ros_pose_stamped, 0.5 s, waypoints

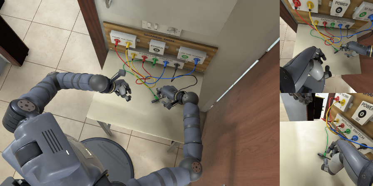R 550 -80 72, -32 12 -94, 37 93 -1, 11, tips 17 29 106, 17 65 108, 6 44 74, -10 40 66, -21 39 59. L 437 23 203, 2 -74 -67, -62 -53 57, 10, tips 17 -29 107, 17 -65 108, 6 -43 74, -10 -41 66, -22 -39 60. Base. Camera 181 -246 1368, 24 20 -95, 64 -77 0
right_pose: {position: {x: 0.5501, y: -0.0797, z: 0.0721}, orientation: {x: -0.187, y: -0.967, z: -0.027, w: 0.170}}
right_gripper: {position: 0.0105}
right_thumb: {thumb_x: 0.0173, thumb_y: 0.0290, thumb_z: 0.1064}
right_index: {index_x: 0.0174, index_y: 0.0654, index_z: 0.1076}
right_middle: {middle_x: 0.0064, middle_y: 0.0437, middle_z: 0.0737}
right_ring: {ring_x: -0.0095, ring_y: 0.0401, ring_z: 0.0655}
right_little: {little_x: -0.0212, little_y: 0.0393, little_z: 0.0594}
left_pose: {position: {x: 0.4367, y: 0.0230, z: 0.2031}, orientation: {x: 0.864, y: -0.299, z: 0.143, w: 0.379}}
left_gripper: {position: 0.0103}
left_thumb: {thumb_x: 0.0174, thumb_y: -0.0290, thumb_z: 0.1066}
left_index: {index_x: 0.0175, index_y: -0.0651, index_z: 0.1077}
left_middle: {middle_x: 0.0064, middle_y: -0.0433, middle_z: 0.0738}
left_ring: {ring_x: -0.0098, ring_y: -0.0407, ring_z: 0.0664}
left_little: {little_x: -0.0216, little_y: -0.0392, little_z: 0.0597}
base: {forward: 0.0000, left: 0.0000, turn_left: 0.000}

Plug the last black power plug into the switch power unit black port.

right_pose: {position: {x: 0.5590, y: -0.0700, z: 0.0432}, orientation: {x: -0.152, y: -0.976, z: -0.023, w: 0.157}}
right_gripper: {position: 0.0110}
right_thumb: {thumb_x: 0.0167, thumb_y: 0.0290, thumb_z: 0.1066}
right_index: {index_x: 0.0174, index_y: 0.0652, index_z: 0.1081}
right_middle: {middle_x: 0.0064, middle_y: 0.0438, middle_z: 0.0739}
right_little: {little_x: -0.0207, little_y: 0.0386, little_z: 0.0588}
left_pose: {position: {x: 0.4368, y: 0.0231, z: 0.2031}, orientation: {x: 0.864, y: -0.299, z: 0.143, w: 0.380}}
left_gripper: {position: 0.0105}
left_thumb: {thumb_x: 0.0181, thumb_y: -0.0282, thumb_z: 0.1065}
left_index: {index_x: 0.0177, index_y: -0.0658, index_z: 0.1074}
left_middle: {middle_x: 0.0064, middle_y: -0.0435, middle_z: 0.0739}
left_ring: {ring_x: -0.0098, ring_y: -0.0406, ring_z: 0.0671}
left_little: {little_x: -0.0214, little_y: -0.0392, little_z: 0.0597}
